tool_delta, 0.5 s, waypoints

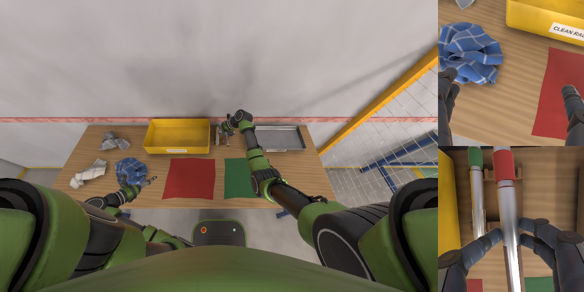R 51 780 578, -2 96 28, 100 0 6, 18, tips 0 -18 144, 12 17 146, -12 16 146. L -409 734 243, -14 73 67, 98 0 20, 126, tips 0 75 145, 12 -74 147, -12 -74 147. Base. Head 0 58. Camera 882, 0 85 53, 100 0 0

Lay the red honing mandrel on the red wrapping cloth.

R364454435512507448485t500527487i500476489m500478490 L500500500
